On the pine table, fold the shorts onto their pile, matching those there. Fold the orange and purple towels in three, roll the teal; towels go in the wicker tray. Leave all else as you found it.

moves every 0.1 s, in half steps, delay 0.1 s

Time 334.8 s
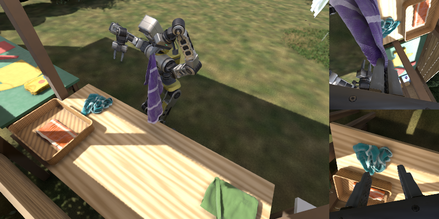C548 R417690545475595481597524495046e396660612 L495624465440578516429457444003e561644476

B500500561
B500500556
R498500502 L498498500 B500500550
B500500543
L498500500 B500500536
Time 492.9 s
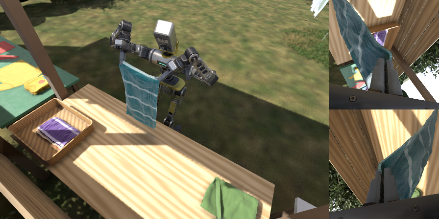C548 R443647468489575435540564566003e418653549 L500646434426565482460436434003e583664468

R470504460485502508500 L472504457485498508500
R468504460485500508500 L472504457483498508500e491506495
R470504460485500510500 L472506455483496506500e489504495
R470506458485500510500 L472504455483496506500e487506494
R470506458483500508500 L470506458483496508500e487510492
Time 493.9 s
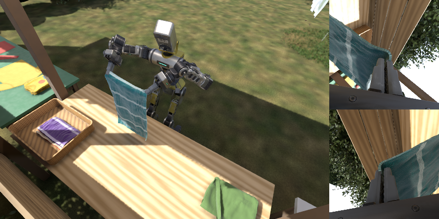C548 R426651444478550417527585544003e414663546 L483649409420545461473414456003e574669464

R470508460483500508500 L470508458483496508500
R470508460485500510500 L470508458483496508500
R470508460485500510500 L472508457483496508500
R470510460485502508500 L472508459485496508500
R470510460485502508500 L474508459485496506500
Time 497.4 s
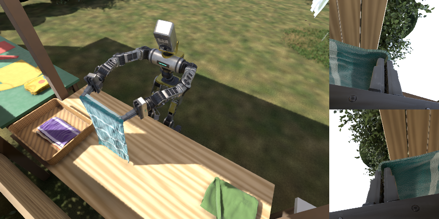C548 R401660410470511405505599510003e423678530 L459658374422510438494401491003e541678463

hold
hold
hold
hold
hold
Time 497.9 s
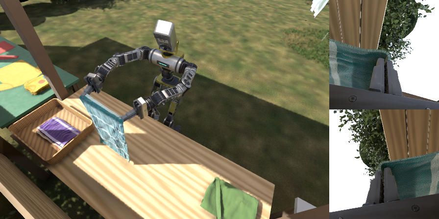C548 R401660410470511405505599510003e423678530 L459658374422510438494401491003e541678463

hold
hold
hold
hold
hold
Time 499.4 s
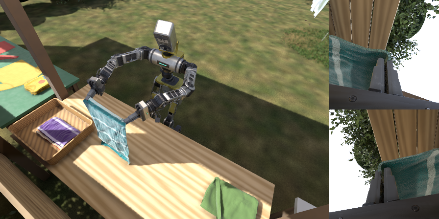C548 R404671413471520406511598518003e417682534 L462669378421519442489402482003e551683460

R521542535513500490500 L521544535515504492500
R521542535513500492500 L521544535515506494500
R521540535515500492500 L521542535515506494500
R523540535515500492500 L523540537515506494500
R523540537513500492500 L523538537513506494500
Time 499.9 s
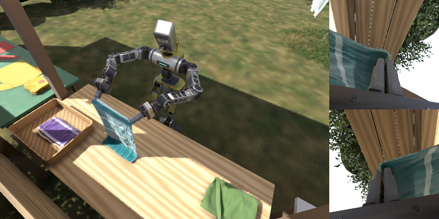C548 R409681422473533409517594529003e411684539 L467680386420530448483406471003e562686459

R521540537513500492500 L523538537513506494500
R521540537515500492500 L523538537515506492500
R523540535515500492500 L523540535515506492500e537504505
R521540535515500492500 L521540535515506494500
R521540535515500492500 L521540535515504494500
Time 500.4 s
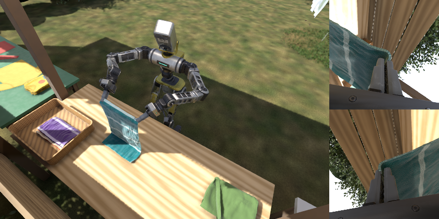C548 R415692432476545414524589540003e407687544 L473690396420541457476411460003e573689459

R521540535515500490500 L521542535515504494500
R521542535515500490500 L521542535515504492500
R521542535515500492500 L523542535517502492500
R521542535515500492500e492500513 L521540535517502492500
R521540535515500492500 L521542535515504494500
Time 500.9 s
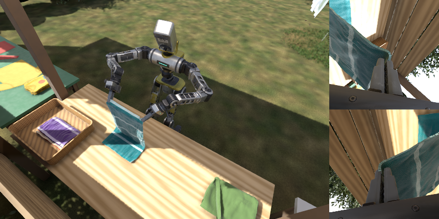C548 R421703441480558421531580551003e404689548 L479701406421552466469420449003e581691461

R521540535515500490500 L521542535515504494500e523506507
R523542535515500490500 L523540535515502492500e523500507
R521542535515500492500 L521540535515502492500e521504507
R521542535515500492500 L521542535515502494500e521508507
R521542533515500490500 L521542535517502494500
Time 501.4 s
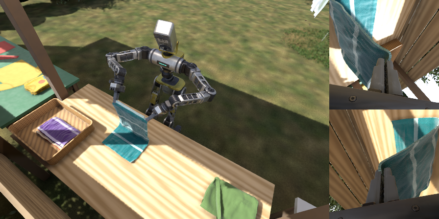C548 R427715452486570430538569562003e401692552 L485713416424561477463431438003e589694463

R521540533515500492500 L523542535517502492500
R521540535515500492500 L521542535515502492500
R523542535515500492500 L521540533515502494500
R521542535515500490500 L521542535515502494500
R521540535515500490500 L523542535515502492500
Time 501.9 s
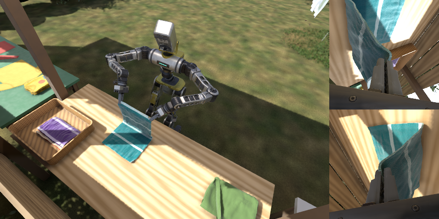C548 R432725460491579439542559569003e400694554 L490723425428568486458441430003e593696465

R521540535515500492500 L521540535515502492500
R521540535515500492500 L521540535517502494500
R521542535515500492500 L521542535517502494500
R521542535515500492500 L523542533515502492500
R521542535515500490500 L521540535515502492500
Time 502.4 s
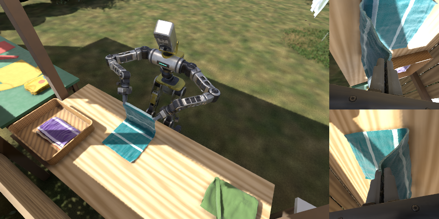C548 R439737471498587451547544577003e399699556 L497736435433574499453456423003e598699467

R521542535515500490500 L521542535517502492500
R521540535516500488500 L521542535517500492500e511500507
R523540535518498485500 L523540535519500489500
R521540535518498485500 L523538535518500487500
R521540535516498486500 L521542535520500487500
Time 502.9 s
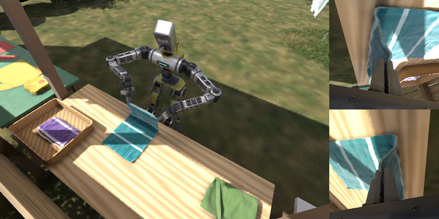C548 R444747479508593463550528582003e399702558 L502745443439578510450471418003e601700469

R521538533516500486500 L521540533519500489500
R518534530514500486500 L518536530517500490500
R513526524512500488500 L515526524513500492500
R510518517509500493500 L508518517509500495500
L505510509
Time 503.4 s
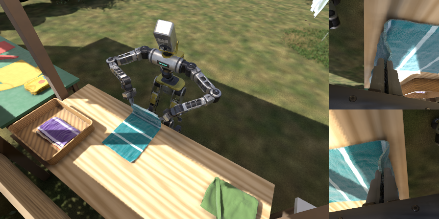C548 R449756487519595475552512585003e399707561 L507754451446581521448488415003e602702470

R502504502 L502504502502502498500
hold
hold
hold
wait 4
R503504506504500497500e498494500 L503504506504498497500
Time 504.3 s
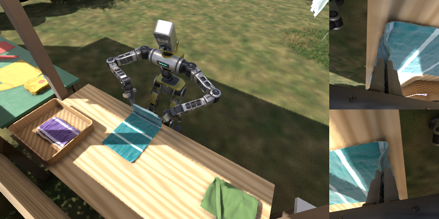C548 R449757487519595476552511585003e399708561 L507755452447582523448490415003e601702470

R506508513507500493500 L506510513507498495500
R511514519511500490500 L511516519511500492500
R513520522514500488500 L513520522515500492500
R513524524516500486500 L513524522519500489500
R511524523518500483500 L513526520520500487500
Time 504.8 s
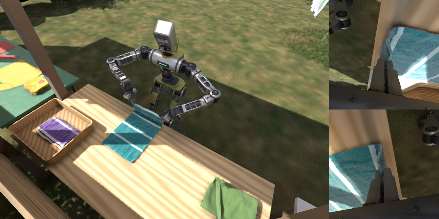C548 R452761492528595486553497585003e399709562 L510760457452582532448503415003e601704469

R508522517520500483500 L508524517522500487500
R506522511522500483500 L504522512524500487500e472506486
R505520507524500481500 L503520508524500485500e468506484
R503520510524500481500 L503520506524502485500e468510486
R503518508524502481500 L503520508526500484500e462516485
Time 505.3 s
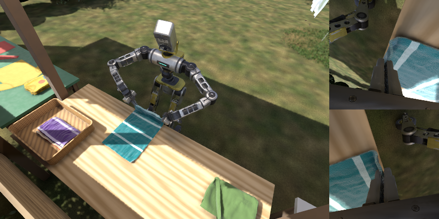C548 R453766496544590504550472582003e401714559 L511766460463579549450528418003e594706466

R505518507524502481500 L503520506526500484500e462514487
R503518504524502481500 L503520504526500482500
R500520502524502483500 L500520500526502482500
R497522494524502483500 L497522494524502483500
R492522489524502483500 L492522487524502483500
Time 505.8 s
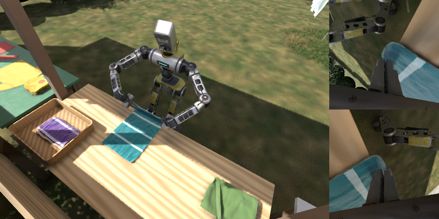C548 R454771497558579520545449573003e404718555 L512770460474571566455551427003e584710463

R490520485524502485500 L490520483522502483500
R488516484520502485500 L487518482520502483500
R490512485514500488500 L490514483516500488500
R492510489511500492500 L492510489511500492500
R497506494 L497504494505500495500
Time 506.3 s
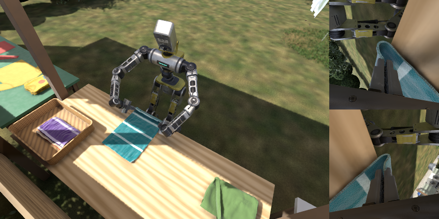C548 R451776492568565533537430561003e414722544 L509775456484560579463570439003e564716462

hold
hold
L500500498
hold
hold
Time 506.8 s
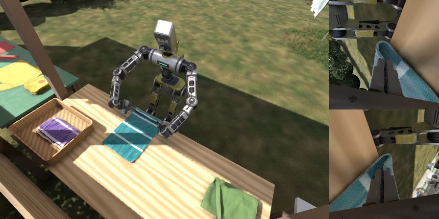C548 R451776492568565534537430561003e414722544 L509775456485559579463571440003e562717462

hold
R500498500502500500510 L500500502500500500506
R500498500502500500512 L500498502500500500512
R500496500 L500496502
R500496502500500498507 L500496502500500500507
hold
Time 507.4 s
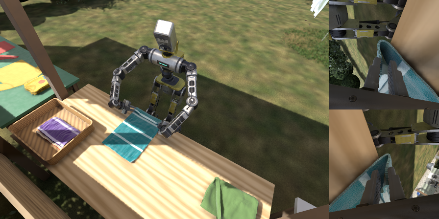C548 R451775492568565534537429560022e414722544 L509775456485559579463571440022e563716462

R502498502500500500500 L502498502
hold
L500498500
hold
hold
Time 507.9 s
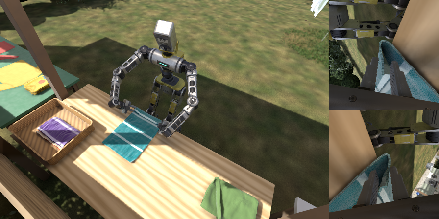C548 R451775493568564534537429560022e414722544 L509774456485559579463571440022e564716462

hold
R489492495 L503494490
R476482489 L505484475500500500503
R465472483 L507474461
R463466481498500500503 L508468456
R473466483493500505500 L506468467492502503500
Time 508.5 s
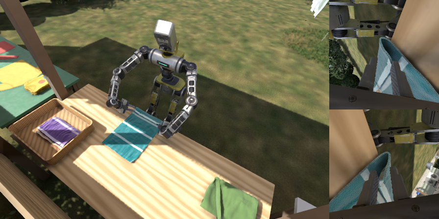C548 R446771490569564534537429560022e415719541 L510770450484559579463571440025e559714461

R486468490485500510503 L501472482483502506500
R495472495480500517500e465474527 L497474494475502510500e559462490
R501474494474498520500e464472531 L494474501469502510504
R507476493472498520500e468476533 L491476505467502513500
R511476492472500520504e472478530 L489476508467502513500
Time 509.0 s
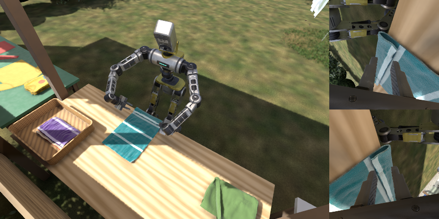C548 R443764488560576524543443570026e409714546 L510764447482571568458557429028e568707460

R511478492472500520500 L487478508467504513500
R513480492472498520500 L485478510467504513503
R513480492472498520500 L483482510467502513500
R513484494472498520503 L484484512467502513500
R512490496472498520500 L485488510469504510500
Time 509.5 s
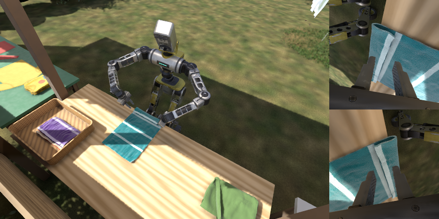C548 R447757485543590501551475582033e402708554 L506758449473587541451525416032e584700462

R512494496472500520500 L487492510469504510504
R512496496472500518500 L489498510467502513500
R510500497472500518504 L491500509468500515500
R510502499470500518500 L493502509468498515500
R512504500470500518500 L493504509470498514503
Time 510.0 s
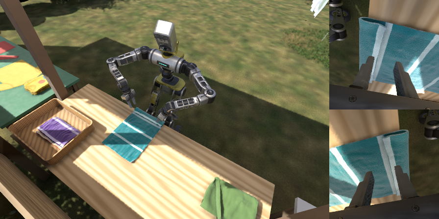C548 R450756484526594477552507585037e399707560 L503756452463592515448493415036e593698465

R512504502470500518500 L496506513469498512500
R514506502472500518503 L498506512467498513500e530496514
R515506504472500518500e496504513 L498506514468498515500
R513506506470500518500 L498506514468500515504
R515506506470498518500 L500506516467500513500
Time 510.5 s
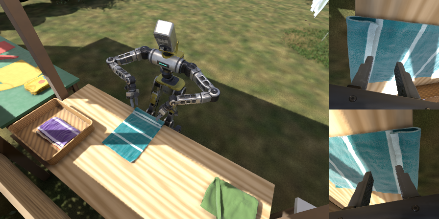C548 R453757485510587452549538579040e398709564 L502758456452587487453462420043e600699468

R515508506470500518504 L500506516467498513500
R515506506470500518500 L500506516468498515500
R515506508470500518500 L500508516468498515504
R514508510470500518500 L502508516468500517500
R516508510470500518504 L502508518470500518500
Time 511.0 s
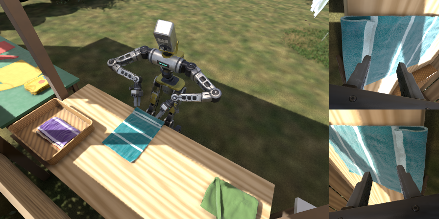C548 R457759487498573432541563567044e399715565 L502759460443574465459437434047e603703471

R518510512468500519500 L503508520470500518500
R518512514468500519500 L503510522468500519504
R516514516470500518500 L505514522468500519500
R518516516470500518505e521542503 L506516525468500519503
R521520521470500518500 L510520529468500519500
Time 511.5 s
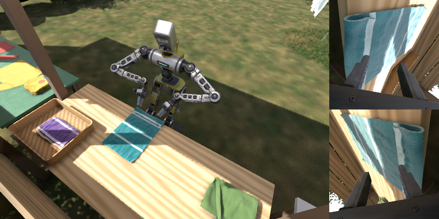C548 R462763491487548413527586544053e404729568 L503763466431549446473414456054e607716477

R524524527470500518504 L515524532470500518504
R525532535472500518500 L521530535472500516500e499540520
R523540537474500516500 L521538537474502516500e495542519
R513544524481500511500 L513544524481502511500e490538514
R505546507489500506500 L503546508489500506500e483534508
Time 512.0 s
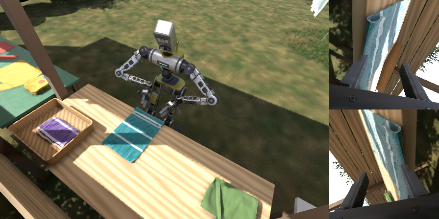C548 R468772500481523405513597521057e412742571 L508772475425523438487403479058e606727482

R497540492 L495538495494500503500e482522502
R494530489498500500503 L495530491498500500503
R495516493500500500500 L497518492
hold
hold
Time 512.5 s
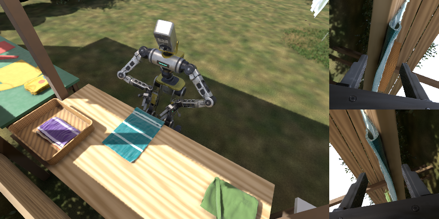C548 R468779498481519404511598517060e414743571 L507779474425520437489402483058e604731482

hold
hold
hold
hold
R497500494 L497500494
R492500489 L492500489
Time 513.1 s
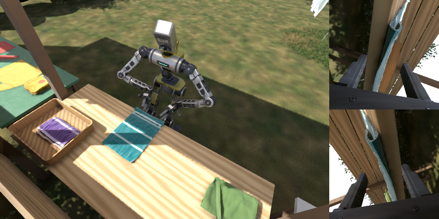C548 R468779498481520404511598518060e414743571 L507779474425520437489402483061e603730482

R490500483 L490500483500500500497
R487500480500500500497 L487498480
R487498480 L487498480
R487500482 L487500482
R490500483 L490500483
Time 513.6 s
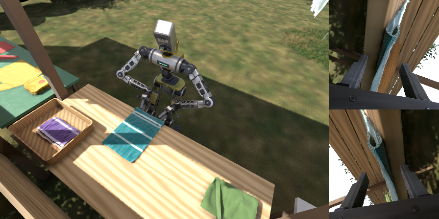C548 R465779493481520404511598518057e413742570 L504779469425520437489402483058e602730481

R494498487500500500496 L494498487500500500496
R497494492 L497494492
R497490496500500500497 L497490496500500500497
R498482498 L498482498
R500478500e491488493 L500478500500500500497
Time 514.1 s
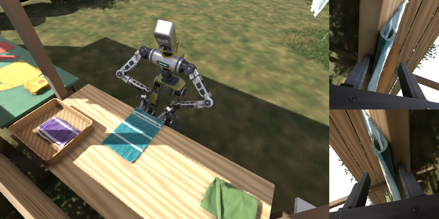C548 R463777491481520404511598518050e412740569 L502778467425520437489402482051e602730480

R500480500 L500480500
R500484498500500500497 L498484498
R495490493 L497490492
R492496489 L494496489
R490502485 L492500483
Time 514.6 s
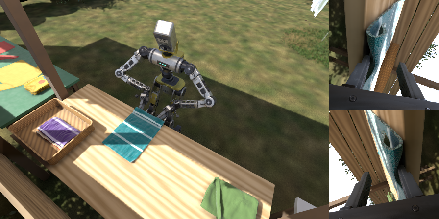C548 R462773490481520404511598518047e410738568 L502773466425520437489402482048e603728480

R489502481 L487502482
R490500483 L490502483
R492500487 L492502487
hold
hold
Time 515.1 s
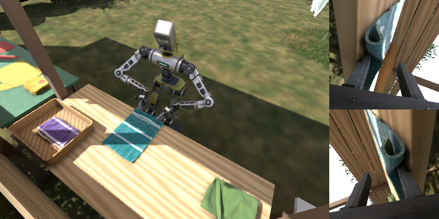C548 R460774486481520404511598518047e410737568 L500774462425520437489402482048e601728479

R500500500
hold
L500500500500500500497
R500502498504500499500 L500500500504500497497
R500502498508500497497 L498502498508500497500e499488490
R498502498513500492500 L497502496513500494500
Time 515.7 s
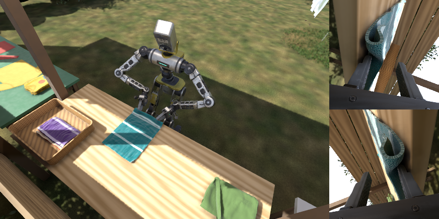C548 R460774486481522404512597520045e409736567 L499774462425523437488403480045e601727478

R497504496517500490500 L497504496517500490500
R497504494520500487500 L497504494520500487500
R497504494522500487500 L497504494522500487500
R495504497522500487500e486474490 L497504494522500485500
R497504496522500487497 L497504496522500485497
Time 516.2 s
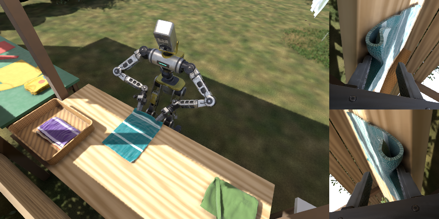C548 R459775485485541410523590537044e406732566 L499775460429542443477410463045e601722475

R497504496522500487500 L499504496522500487500
R499502496522500487500 L500504498522500487500
R497502496522500487500 L498504498522500487500
R497504496522500485500 L498504498522500487500
R498504498520500487500 L497502496520500487500
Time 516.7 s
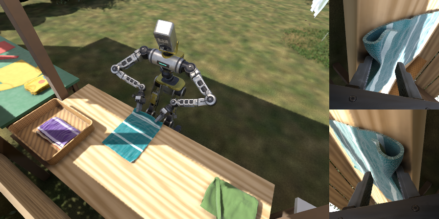C548 R459776484490559420532578553041e404727564 L498776460435559453468422447042e600717472

R498502498519500489500 L499502496518500487500
R500500498515500492500 L500502498515500492500
R500502500511500492500 L500502500511500494500
hold
L500500500502500498500
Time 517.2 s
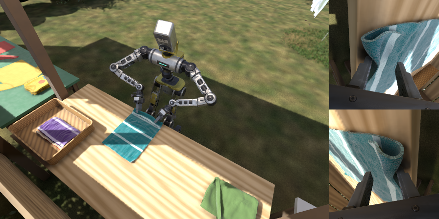C548 R459776484496570428539567563041e403722563 L498776459440570462461433437042e598712469

hold
hold
R500500500504500499496 L500502500502500500496
R500502500506500497500 L500504500506500497500
R500504500509500495495 L500504500509500495495
